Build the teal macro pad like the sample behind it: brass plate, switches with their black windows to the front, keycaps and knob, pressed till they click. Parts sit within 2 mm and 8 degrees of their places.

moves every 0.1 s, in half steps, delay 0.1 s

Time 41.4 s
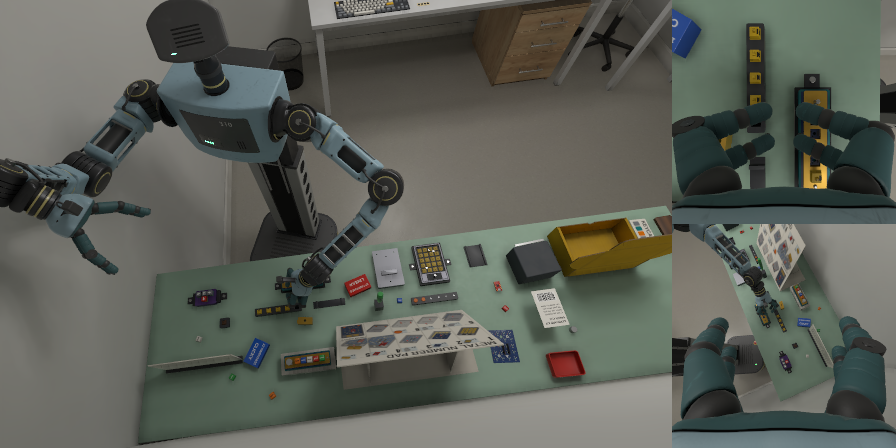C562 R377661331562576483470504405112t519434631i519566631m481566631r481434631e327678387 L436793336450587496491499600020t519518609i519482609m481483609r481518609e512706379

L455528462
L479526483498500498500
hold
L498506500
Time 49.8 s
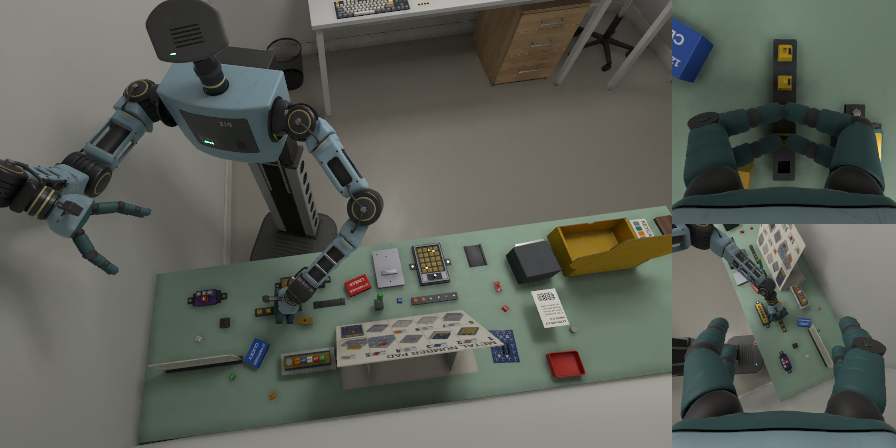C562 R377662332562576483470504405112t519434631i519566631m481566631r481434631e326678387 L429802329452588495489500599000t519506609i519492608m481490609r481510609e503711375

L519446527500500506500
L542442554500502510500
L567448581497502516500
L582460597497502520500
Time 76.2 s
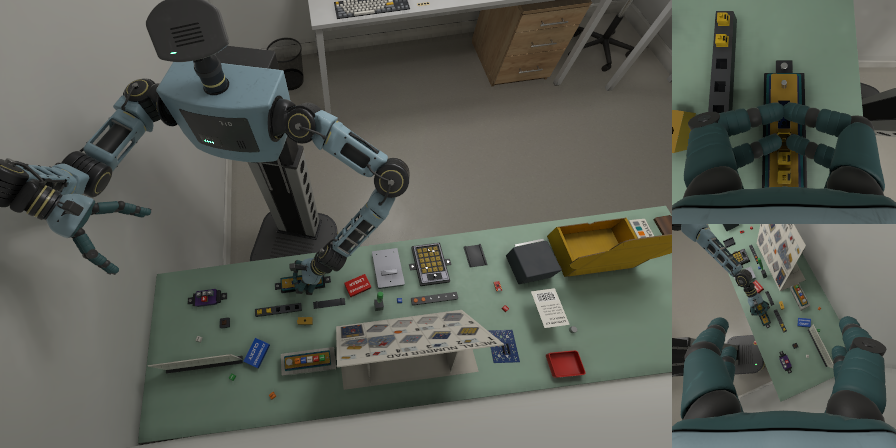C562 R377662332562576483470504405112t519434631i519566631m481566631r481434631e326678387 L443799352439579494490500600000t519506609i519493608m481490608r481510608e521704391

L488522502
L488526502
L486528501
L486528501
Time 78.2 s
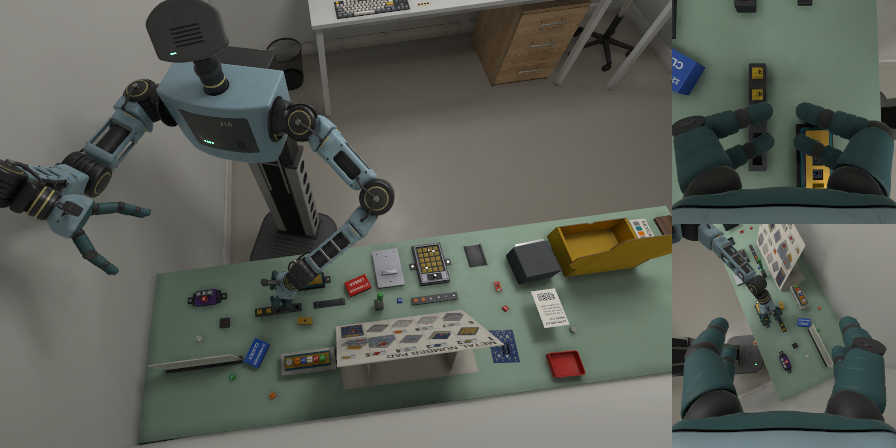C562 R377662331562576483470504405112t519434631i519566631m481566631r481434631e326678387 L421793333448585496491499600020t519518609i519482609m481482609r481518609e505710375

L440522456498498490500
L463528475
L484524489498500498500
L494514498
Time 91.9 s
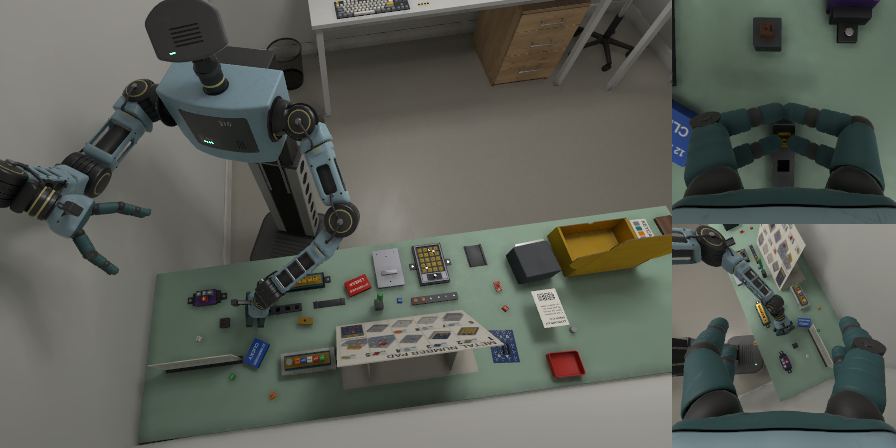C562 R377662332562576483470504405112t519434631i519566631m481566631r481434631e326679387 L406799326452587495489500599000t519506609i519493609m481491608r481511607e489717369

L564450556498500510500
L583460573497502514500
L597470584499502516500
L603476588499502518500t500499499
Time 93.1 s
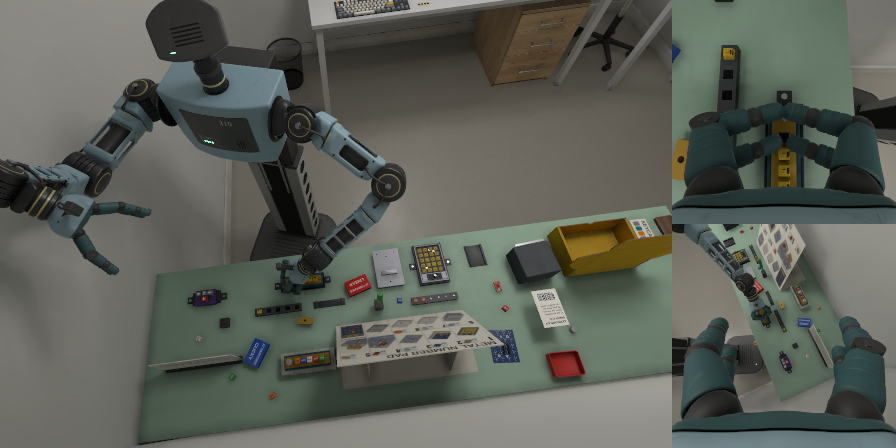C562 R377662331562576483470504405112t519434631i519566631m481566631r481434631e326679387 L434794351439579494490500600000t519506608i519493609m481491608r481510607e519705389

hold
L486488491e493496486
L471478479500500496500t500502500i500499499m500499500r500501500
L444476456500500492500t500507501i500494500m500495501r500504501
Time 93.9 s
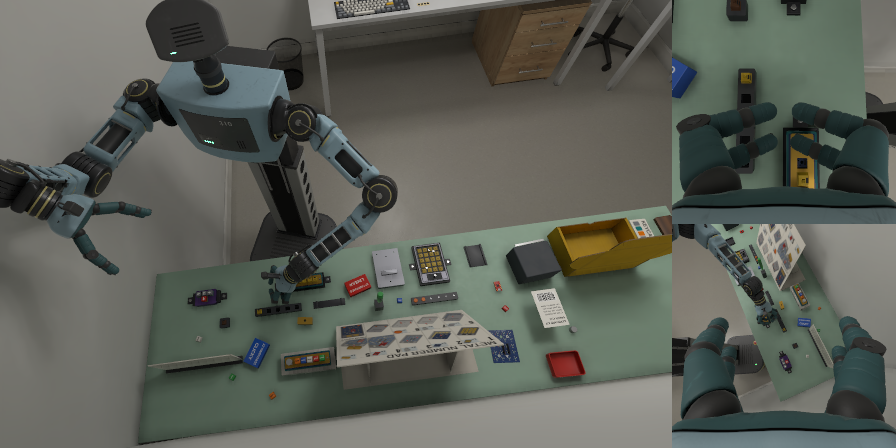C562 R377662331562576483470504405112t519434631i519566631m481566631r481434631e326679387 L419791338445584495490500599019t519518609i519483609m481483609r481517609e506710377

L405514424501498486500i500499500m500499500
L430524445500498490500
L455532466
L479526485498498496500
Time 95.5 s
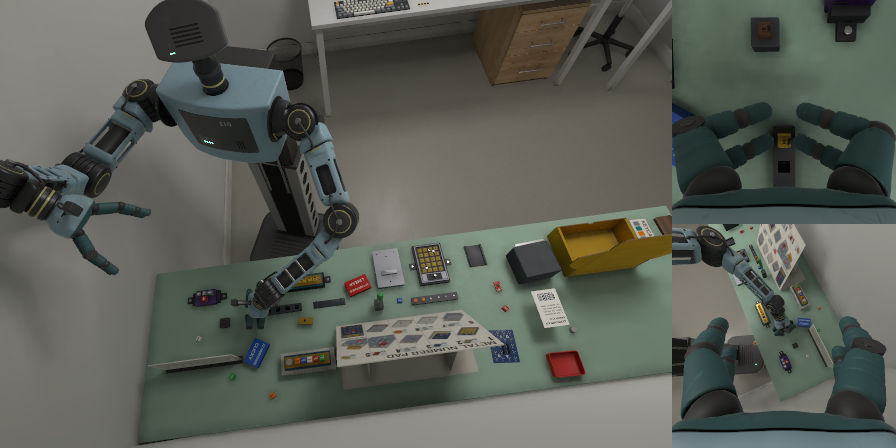C562 R377662332562576483470504405112t519434631i519566631m481566631r481434631e326679387 L405802326452588496491500600021t519518609i519482609m481482609r481517609e486718369

hold
L500498502
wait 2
Lt500495500i500505500m500505500r500495500
hold
Lt500495500i500505500m500505500r500495500
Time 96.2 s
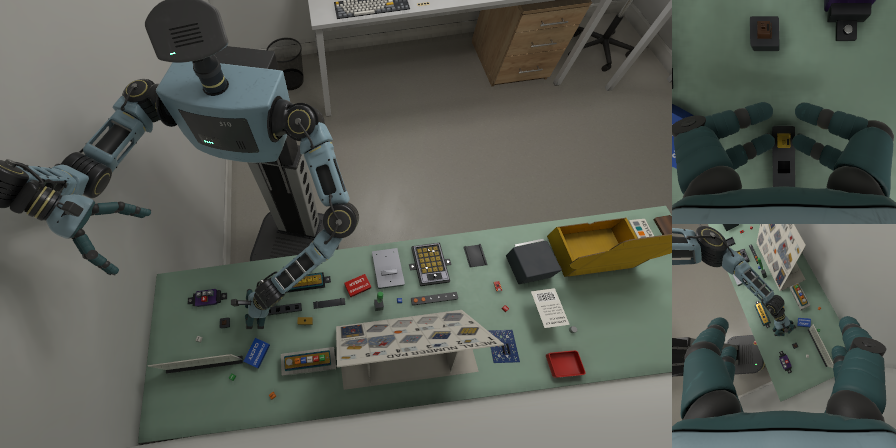C562 R377662332562576483470504405112t519434631i519566631m481566631r481434631e326679387 L405802326452588496491500600013t519514609i519485609m481486609r481514609e486718369

Lt500495500i500505500m500505500r500495500
Lt500495500i500505500m500505500r500495500
Lt500495500i500505500m500505500r500495500
Lt500495500i500505500m500501500r500499500
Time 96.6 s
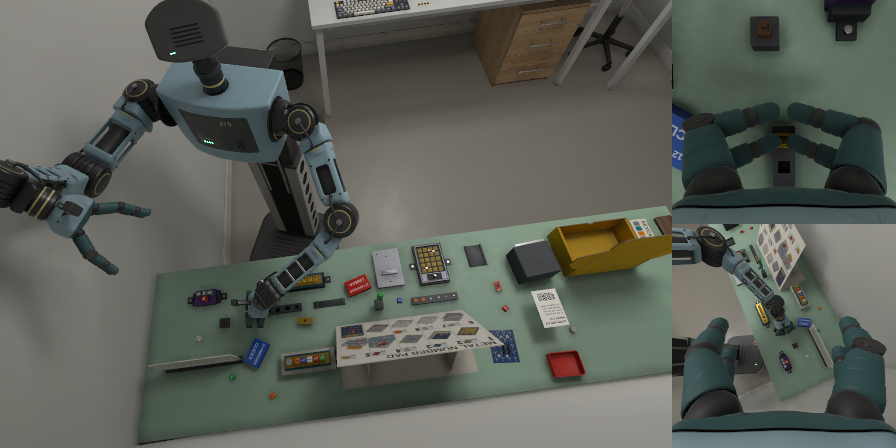C562 R377662332562576483470504405112t519434631i519566631m481566631r481434631e326679387 L405802326452588496491500600001t519508609i519491609m481490610r481510610e486718369

Lt500495500i500505500m500499500r500501500
Lt500500499i500501498m500502498r500498498
Lt500499498i500503497m500505497r500495497
Lt500501498i500501497m500503498r500497498
Lt500499499i500502498m500504498r500496498
Lt500500499i500500499r500497499
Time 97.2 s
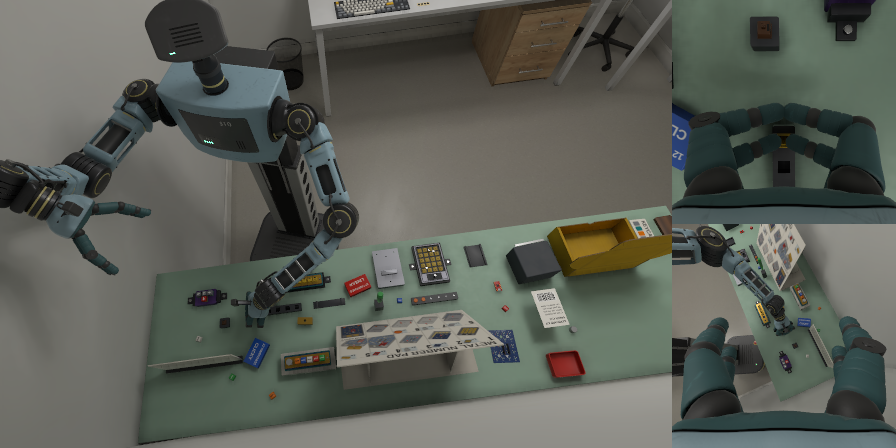C562 R377662332562576483470504405112t519434631i519566631m481566631r481434631e326679387 L405802326452588496491500600000t519507608i519493608m481490609r481510609e486718369

Lt500499500m500503498
L500496502t500500501r500497498
L500484502t500499500i500502499m500504498r500496498
L504466504t500498498i500504497m500506496r500494496
L521452519500500504500t500498498i500504498
L543446538500500506500t500500499i500501500m500504498r500496498
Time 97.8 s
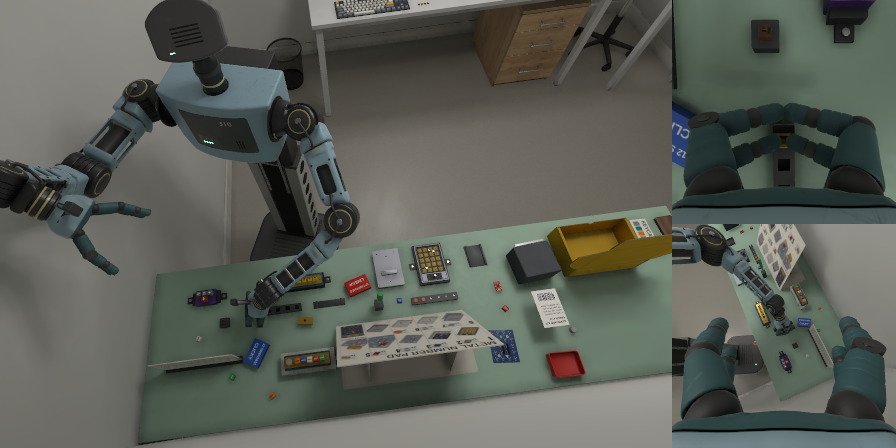C562 R377662331562576483470504405112t519434631i519566631m481566631r481434631e326679387 L406798327452587496491500600000t519506607i519494607m481490609r481510609e489716369

L568452561500500512500t500501500m500503498r500497498
L587462575499500514500
L599472586499500516500
L603480588499500518500t500499500i500501499m500504498r500496498
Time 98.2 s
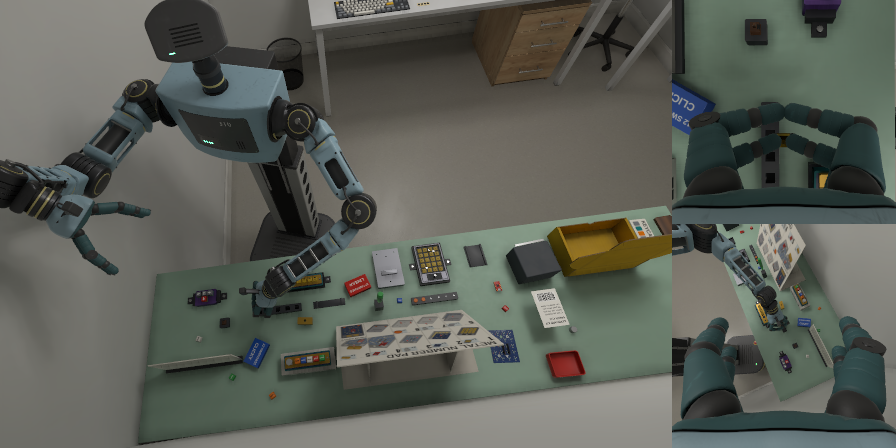C562 R377662332562576483470504405112t519434631i519566631m481566631r481434631e326679387 L416792335447585495491500600000t519507608i519493608m481490609r481510609e506710377

L595490584499500516500t500497499i500503498m500506496r500494496
L583502573500500512500
L558516552500500508500t500499499i500501499m500504497r500496497
L535528531t500501500i500499500m500503498r500497498
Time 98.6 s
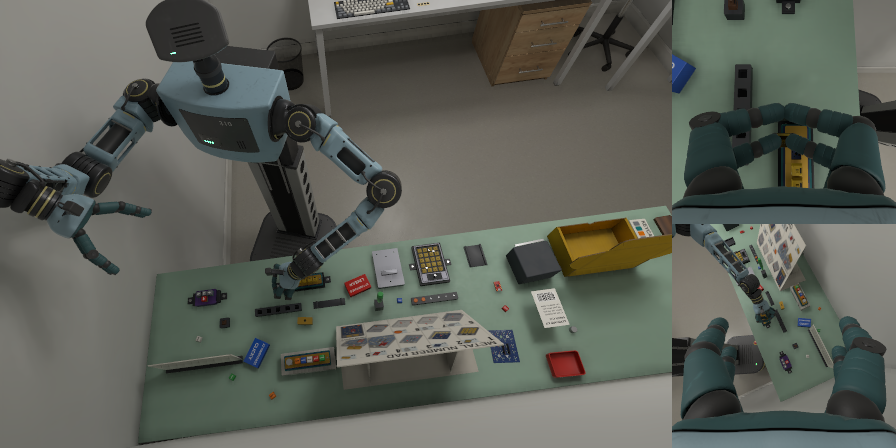C562 R377662332562576483470504405112t519434631i519566631m481566631r481434631e326679387 L432791349440579493490501600000t519506608i519494608m481490609r481510609e518704387

L515524517i500500499
Li500501500
L500504504t500498499i500503498m500505496r500495496
Lm500506496r500494496
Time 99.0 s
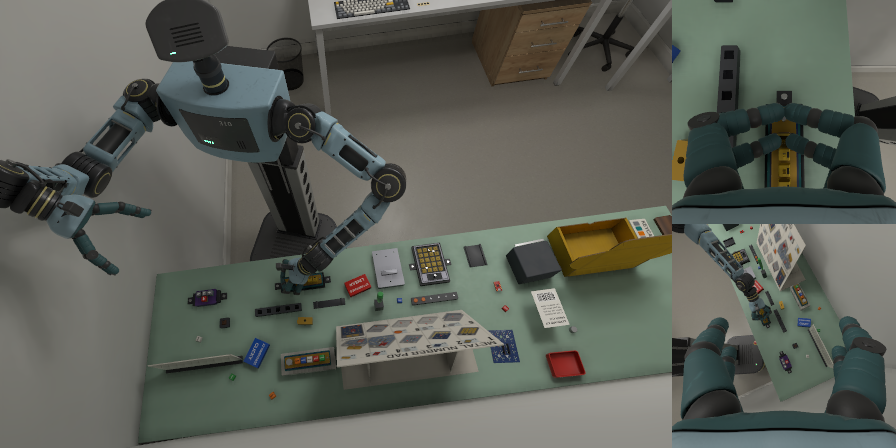C562 R377662331562576483470504405112t519434631i519566631m481566631r481434631e326679387 L434794351439579494490500600000t519507608i519494607m481490609r481510609e519705388

Li500503498
Lt500500501i500500501m500503498r500497498
L498502502i500500501
L498508502i500499500
L498512502t500500499i500500499
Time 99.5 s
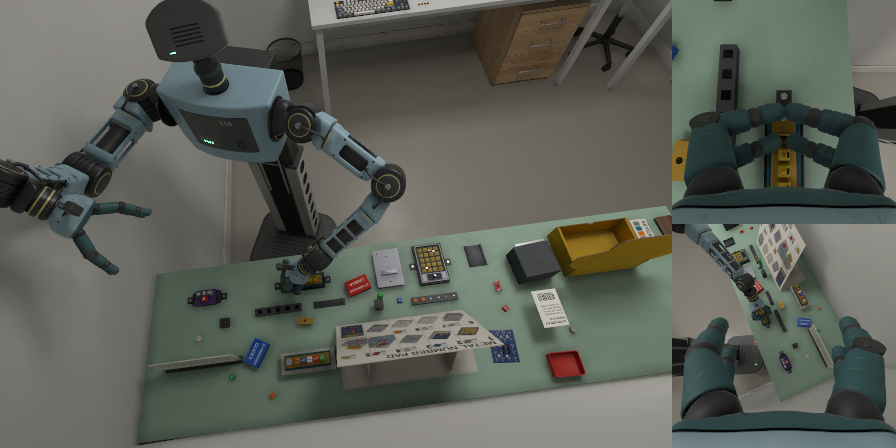C562 R377662332562576483470504405112t519434631i519566631m481566631r481434631e326679387 L434794351439579494490500600000t519507609i519493608m481490609r481510609e519705388

L500512502t500498498i500503497m500505496r500495496
L500510502m500506496r500494496
L502508502
L502506502t500500501i500500501m500503498r500497498
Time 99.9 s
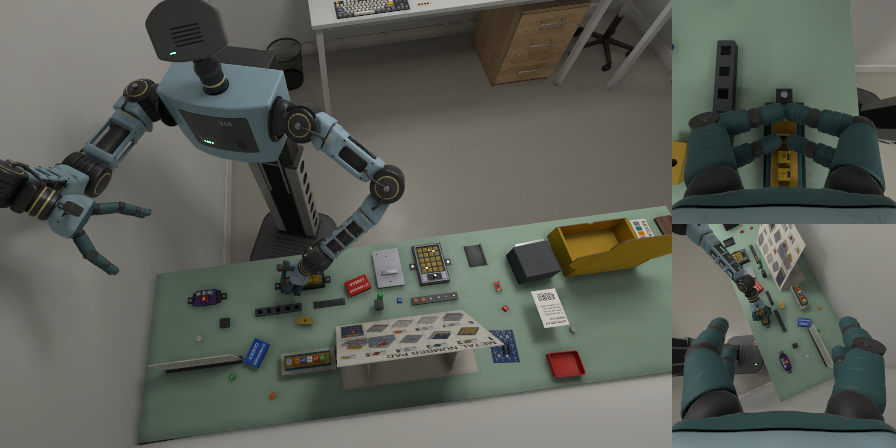C562 R377662332562576483470504405112t519434631i519566631m481566631r481434631e326679387 L434797350439579494490500600000t519507608i519494607m481490609r481510609e518706388

L502504502500500500500
hold
Lt500500499i500500499
Lt500498498i500503498m500505497r500495497
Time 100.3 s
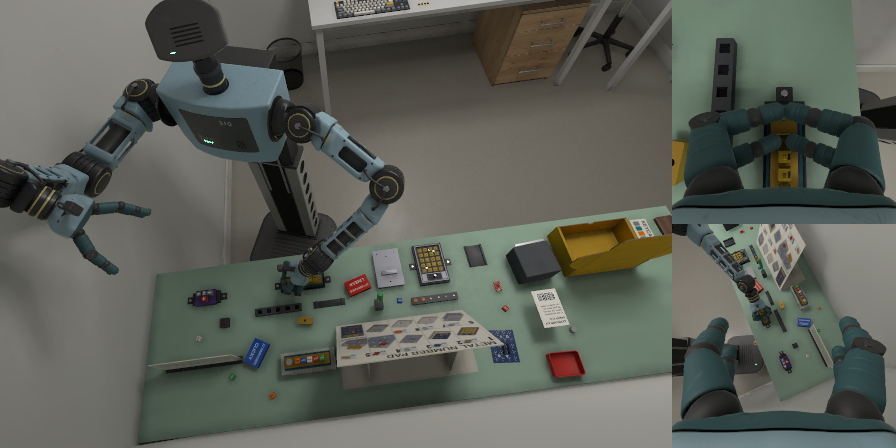C562 R377662332562576483470504405112t519434631i519566631m481566631r481434631e326679387 L434797350439579494490500600000t519507609i519493608m481490609r481510609e518706388

Li500504497m500506496r500494496
Li500503498
Lt500501500i500499500m500503498r500497498
Lt500501500i500499500
Lt500499500
L498500504i500502499m500504497r500496497
Lt500497499i500504498m500506496r500494496
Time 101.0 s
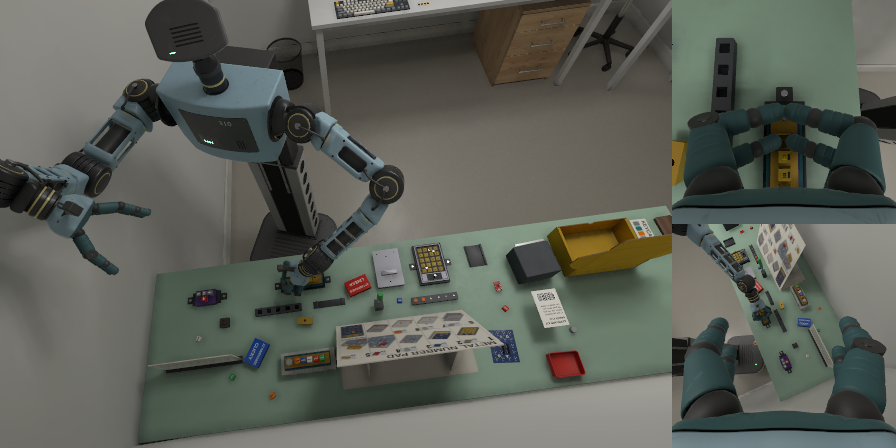C562 R377662332562576483470504405112t519434631i519566631m481566631r481434631e326679387 L434797350439579494490500600000t519507608i519493608m481490609r481510609e518707388

L496500502
Lt500501500i500501500m500503498r500497498
Lt500501500i500499500
L498498502i500500499
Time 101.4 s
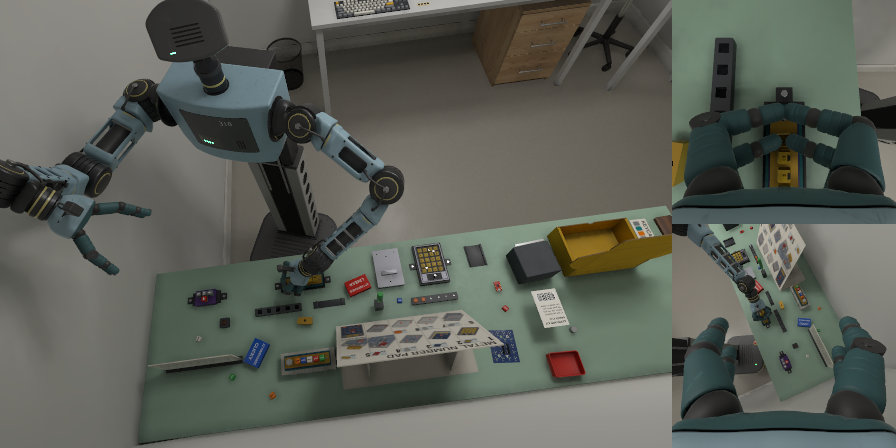C562 R377662332562576483470504405112t519434631i519566631m481566631r481434631e326679387 L434797351439579494490500600000t519507608i519493608m481490609r481510609e518707388

Li500500499
Lt500498499i500503499m500505497r500495497
Lt500497498i500503498m500506496r500494496
Li500503498
Lt500501500i500499500m500503498r500497498
L496500502t500501500i500500501
hold
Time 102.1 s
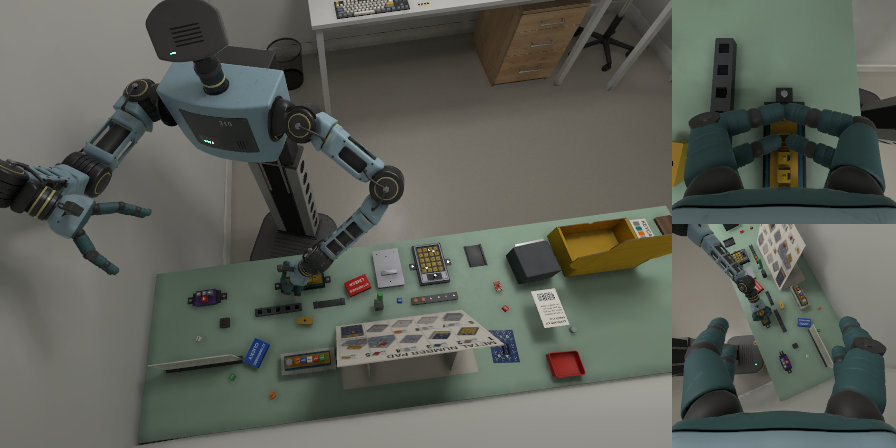C562 R377662332562576483470504405112t519434631i519566631m481566631r481434631e326679387 L434797351439579494490500600000t519508608i519493608m481490609r481510609e518707388

Lt500499499i500501499m500504497r500496497
Lt500497499i500503498m500506497r500494496
hold
Lt500499500i500501500m500504498r500496498
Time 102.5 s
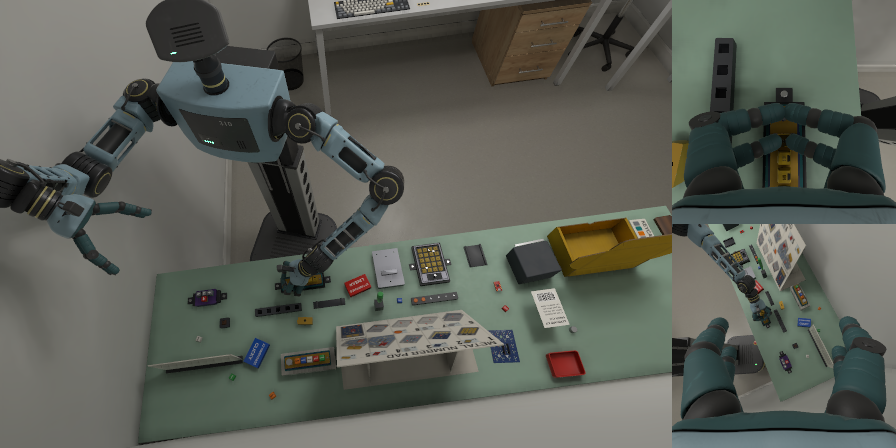C562 R377662332562576483470504405112t519434631i519566631m481566631r481434631e326679387 L434797350439579494490500600000t519506608i519494608m481490609r481510609e518707388

Li500499500m500503498r500497498
Li500500499
Li500500499
L498502502
L496506502i500501500
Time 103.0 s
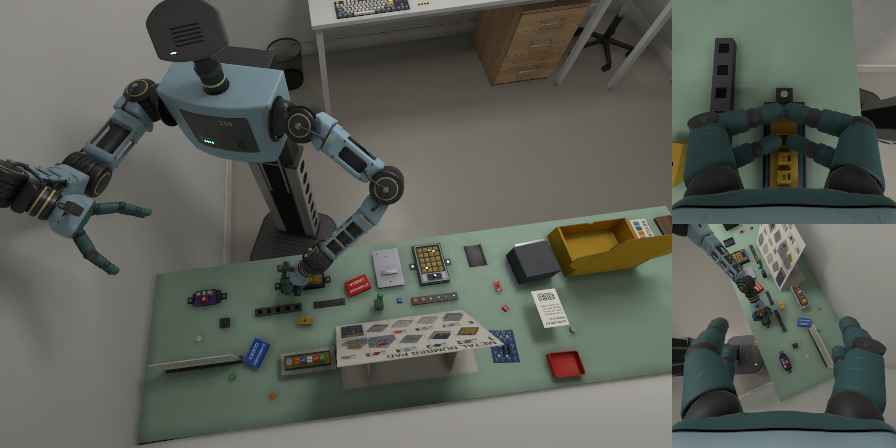C562 R377662332562576483470504405112t519434631i519566631m481566631r481434631e326679387 L434797350439579494490500600000t519507608i519492608m481490609r481510609e518707388

L494510502t500499499i500503499m500505497r500495497
L494514502t500498499i500504498r500493496
L494516502t500499499i500502499m500504498r500495497
L492520502t500501500i500501500m500503499r500496498
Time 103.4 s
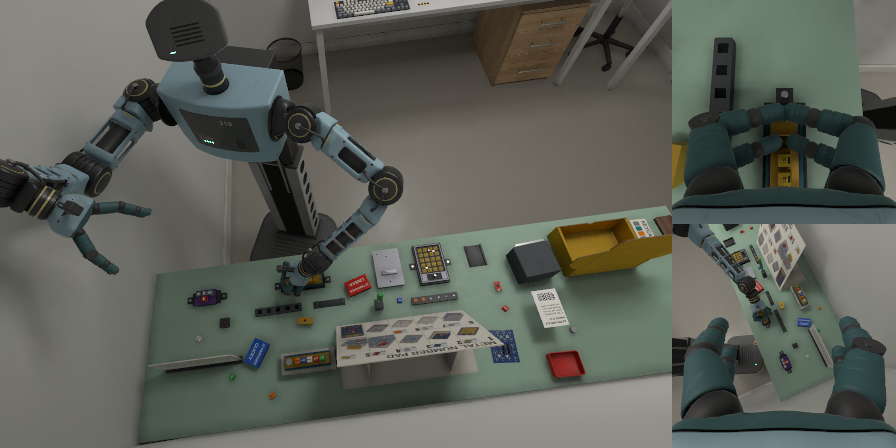C562 R377662332562576483470504405112t519434631i519566631m481566631r481434631e326679387 L433798350439579494490500600000t519506608i519494608m481490608r481510609e517708387

L492520502i500499500m500503499r500496499
L490524502i500500499
L488526502t500499500i500501500r500495500
L488528502t500497499i500503498m500506499r500493499
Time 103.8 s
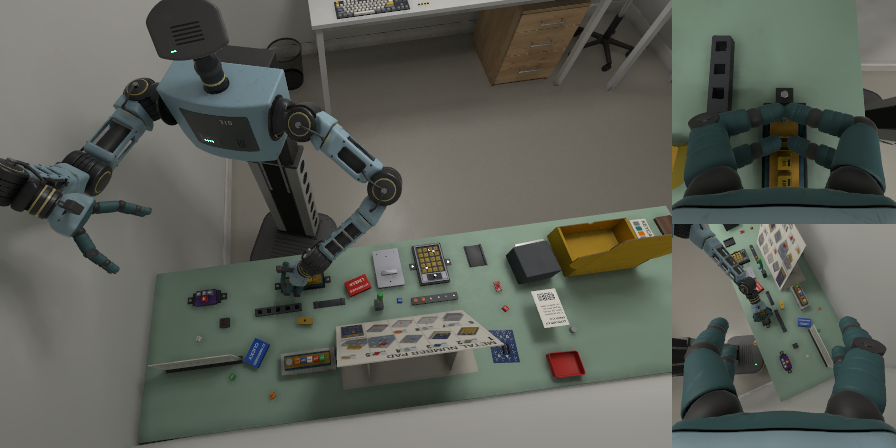C562 R377662332562576483470504405112t519434631i519566631m481566631r481434631e326679387 L433799350440580494490500600000t519508608i519493608m481490606r481511606e516708387

L488528502
L500500500500500502500t500499499m500505501r500494501
Lt500501500i500501500m500503502r500496502
Li500500501m500503502
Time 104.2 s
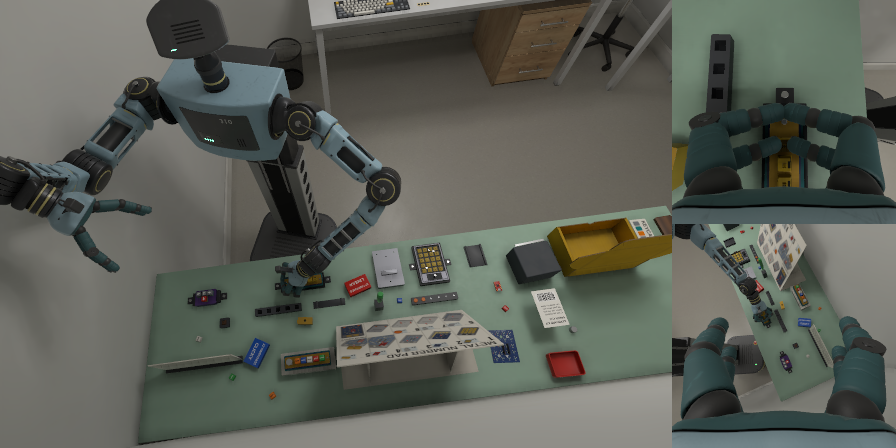C562 R377662332562576483470504405112t519434631i519566631m481566631r481434631e326679387 L433799350441580494490500599000t519506608i519494607m481490606r481511606e516708387

Li500500501
Li500500499
L496504502t500499500r500495500
Lt500498499i500502498m500504499r500493499
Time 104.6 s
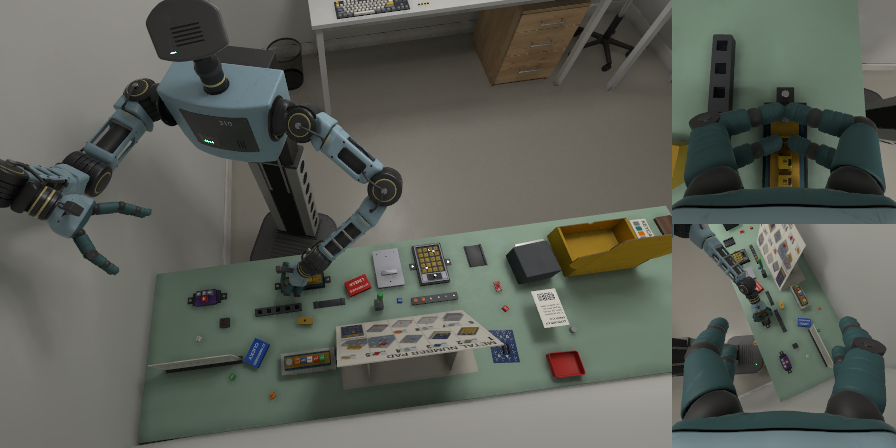C562 R377662332562576483470504405112t519434631i519566631m481566631r481434631e326679387 L433799350440580493490500599000t519507608i519493608m481491608r481511608e517708387

Li500503498m500505498r500492498
Lt500498498
Lr500493497
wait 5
L496486502500502502500t500500499i500501499m500504498r500494498
L496462504t500506500i500495500m500499499r500500499
L496426502t500513501i500487501m500491500r500508500
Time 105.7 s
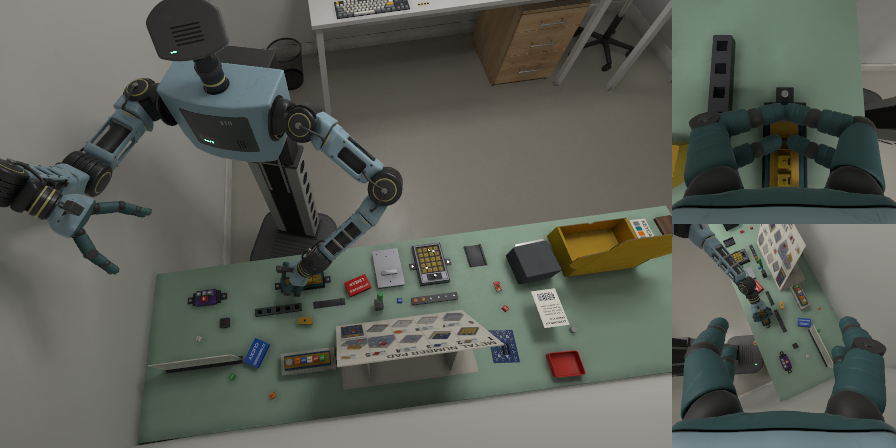C562 R377662331562576483470504405112t519434631i519566631m481566631r481434631e326679387 L433797350440579494490500600000t519508607i519493607m481491608r481510609e517707388

L498394504500500502500t500514502i500485502m500487501r500512501
L498372504t500510501r500511501
L498360506i500493501
L498356504t500502500m500497500
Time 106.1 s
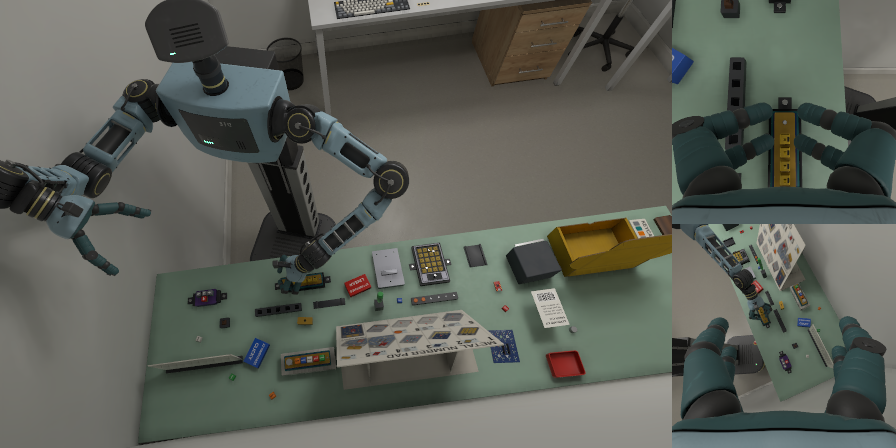C562 R377662332562576483470504405112t519434631i519566631m481566631r481434631e326679387 L433781350439579494490500599026t519521609i519480609m481480609r481521609e523698391

L498356502
L498358502
L498370504
L498408506
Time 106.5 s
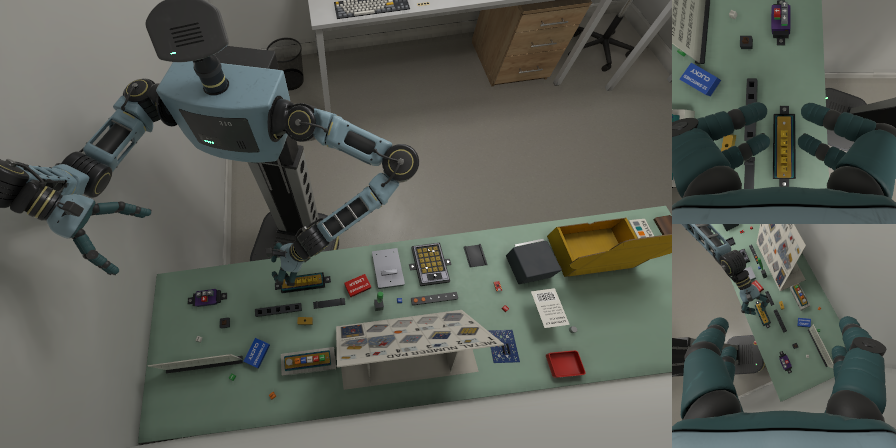C562 R377662331562576483470504405112t519434631i519566631m481566631r481434631e326679387 L433756350439579493490500599029t519522609i519477609m481478609r481523609e527689395

hold
L498480504
hold
hold
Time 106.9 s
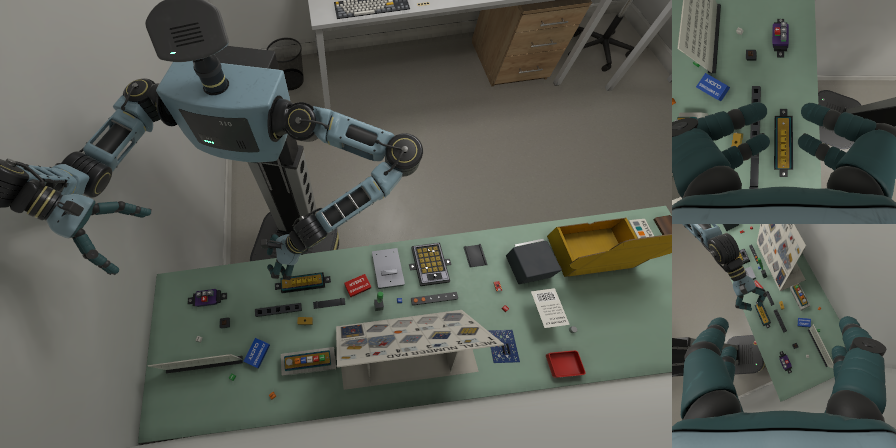C562 R377662332562576483470504405112t519434631i519566631m481566631r481434631e326679387 L433750351439579494490500600029t519522609i519477609m481478609r481523609e527687397

hold
R498496504t500512500i500488500m500488500r500512500
R498492504e496488502
Rt500511500i500489500m500489500r500511500
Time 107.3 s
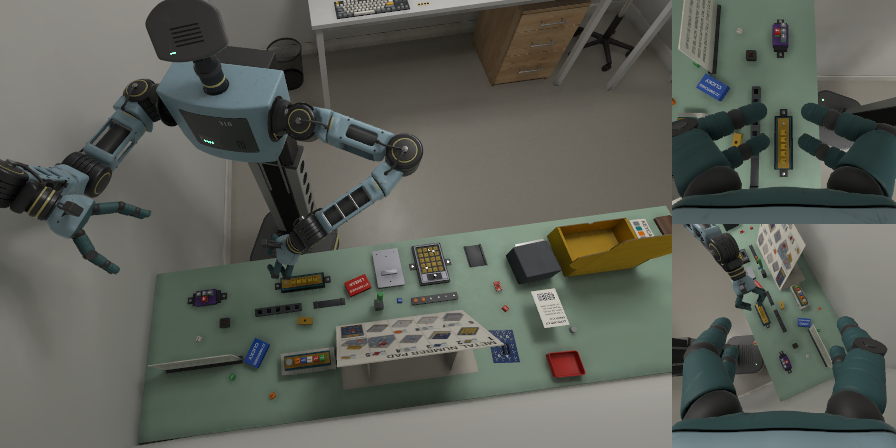C562 R377661332562576483470504405095t519445631i519556632m481556632r481444632e326678387 L433750351439579494490500600029t519522609i519477609m481478609r481523609e527687397

Rt500510499i500490499m500490499r500510499
R498498504t500511498i500490500m500490500r500510500
Rt500511493i500489495m500489495r500511495
Rt500515485i500488488m500488488r500512488
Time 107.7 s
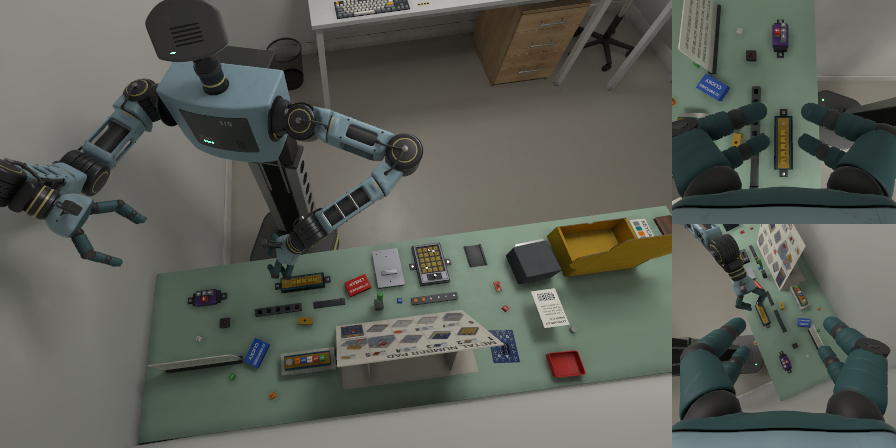C562 R377661332562576483470504405073t519457629i519546631m481546631r481454631e326677387 L433750351439579494490500600029t519522609i519477609m481478609r481523609e527687397

Rt500515483i500483482m500483482r500517482
Rt500512486i500486484m500486484r500514484
Rt500509491i500489488m500489488r500511488
R498498508t500507496i500492493m500492493r500508493
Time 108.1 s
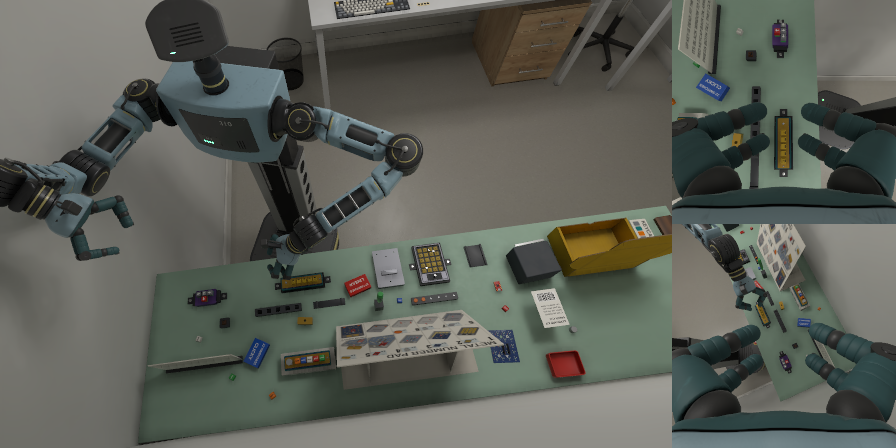C562 R377661332562576483470504405038t519474611i519528613m481528613r481472613e326677387 L433750351439579494490500600029t519522609i519477609m481478609r481523609e527687397

Rt500503498i500493496m500493496r500507496
Rt500503499i500497498m500497498r500503498
R496500506i500500499m500500499r500500499
Rt500503499i500498498m500498498r500502498
Rt500500501i500499500m500499500r500501500
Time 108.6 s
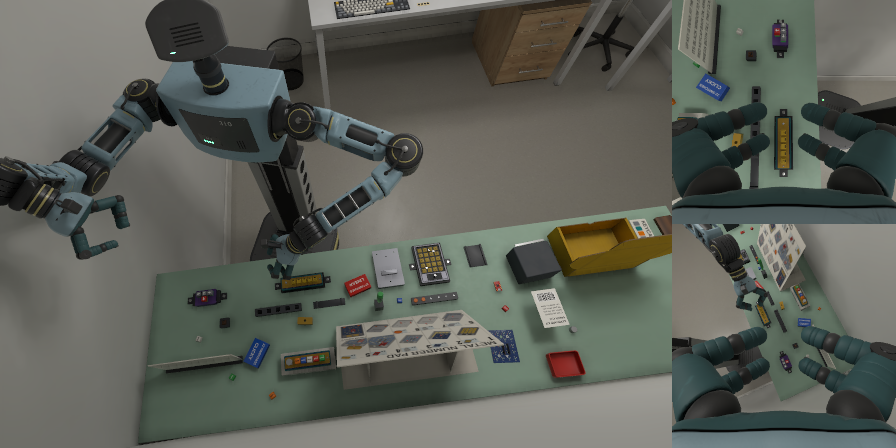C562 R377661332562576483470504405027t519479608i519523608m481523608r481477608e325677387 L433750351439579494490500600029t519522609i519477609m481478609r481523609e527687397

hold
Rt500499501 B500500502
B500501509
B501502520
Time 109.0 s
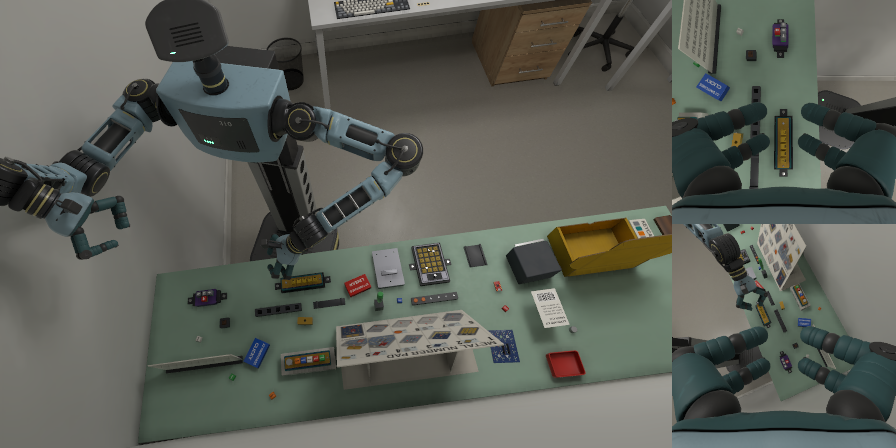C562 R378661332563576484471504404027t519478609i519522609m481522609r481478609e326678387 L434750351439579493489500599029t519522609i519477609m481478609r481523609e528687398

B502503531
B503503541
B503504550
B503505559
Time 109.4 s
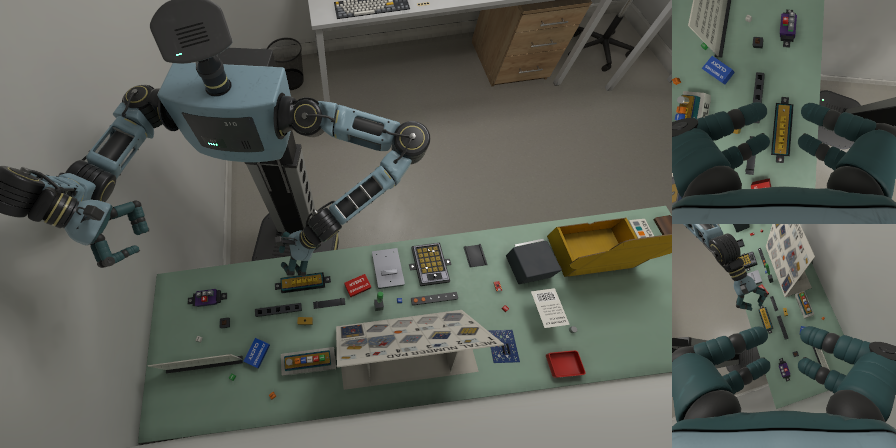C562 R396661327564576493484504401027t519478609i519522609m481522609r481478609e336678376 L449750353440579485476500597029t519522609i519477609m481478609r481523609e535687410

R500498504 B503506566
B504507572
B504507577
B504507580
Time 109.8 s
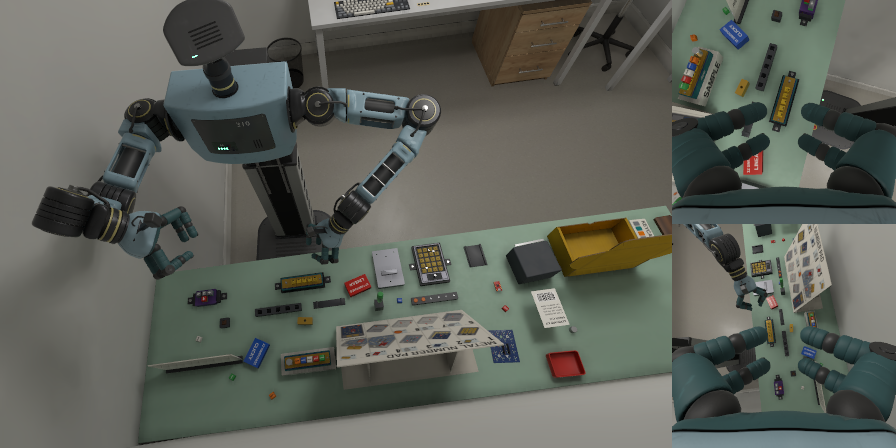C562 R427661325564576507506504400027t519478609i519522609m481522609r481478609e356677360 L473750362445579473455500589029t519522609i519477609m481478609r481523609e544687435

B504507581
B504507580
B504507578
B504507575
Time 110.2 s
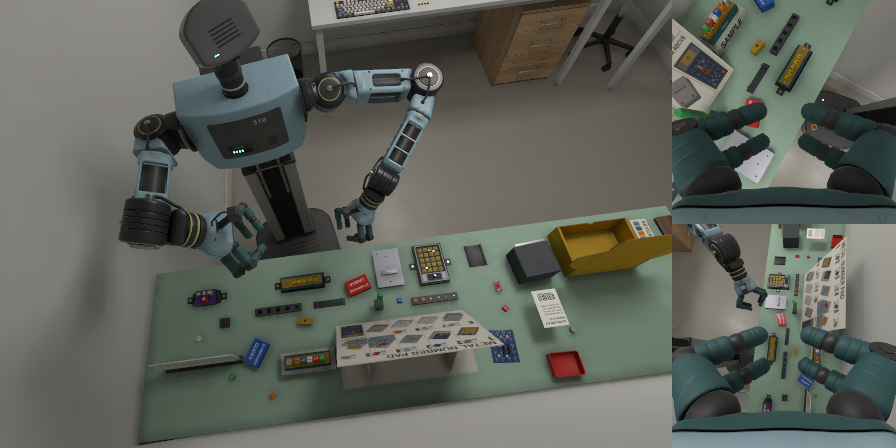C562 R456661329561576520526504404027t519478609i519522609m481522609r481478609e383677347 L493750375452579462438500578029t519522609i519477609m481478609r481523609e547687465

B504507570
B503506564
B503505556
B502504547
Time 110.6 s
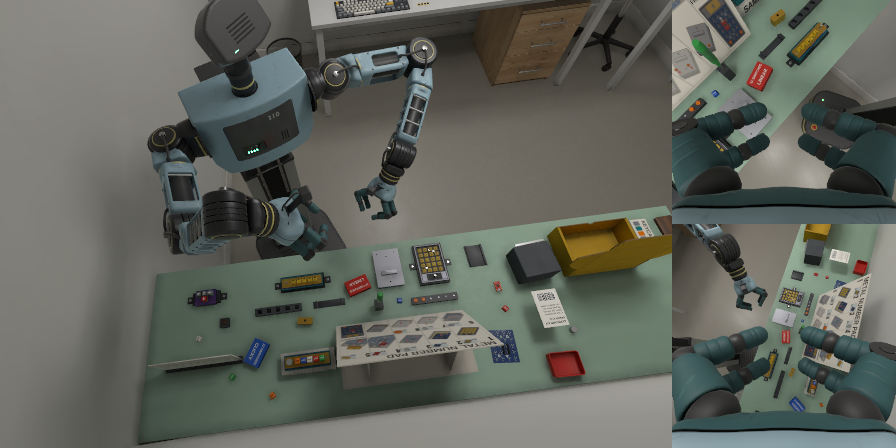C562 R484661339556577532546504411027t519478609i519522609m481522609r481478609e406677342 L511750392461579452423500563029t519522609i519477609m481478609r481523609e545687489

B502503537
L496498500 B501502527
B501501516
hold
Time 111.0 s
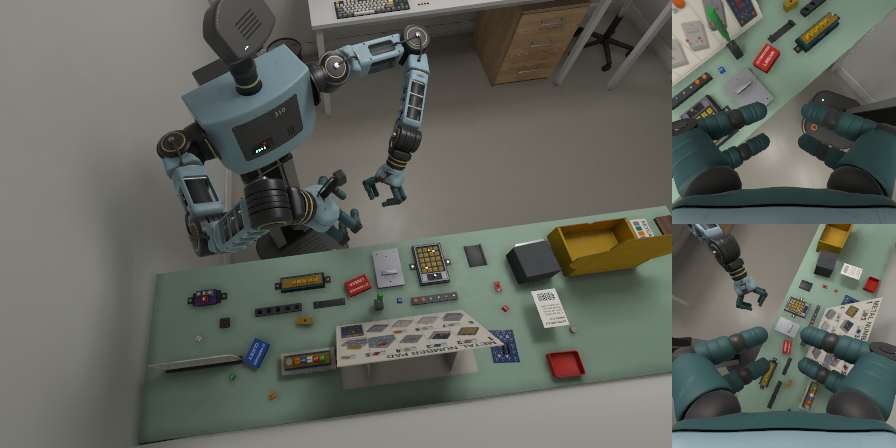C562 R492661344553577536552504415027t519478609i519522609m481522609r481478609e416677341 L515750398464579450418500558029t519522609i519477609m481478609r481523609e542687499

hold
hold
hold
hold
